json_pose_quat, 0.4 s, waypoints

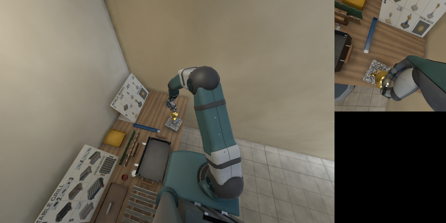R 480 256 279, -30 -53 -80, 39 69 -60, 23, tips 15 27 124, 21 66 125, 3 65 125. Camera 7 190 1026, 51 13 -85, 26 -97 0
{"arm": {"position": [0.480, 0.256, 0.279], "rotation": [0.083, -0.241, -0.917, 0.308], "gripper": 0.023, "thumb": [0.015, 0.027, 0.124], "index": [0.021, 0.066, 0.125], "middle": [0.003, 0.065, 0.125]}}

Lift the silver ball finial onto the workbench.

{"arm": {"position": [0.477, 0.257, 0.280], "rotation": [-0.065, 0.197, -0.927, 0.311], "gripper": 0.009, "thumb": [0.017, 0.048, 0.118], "index": [0.020, 0.053, 0.121], "middle": [0.004, 0.059, 0.123]}}
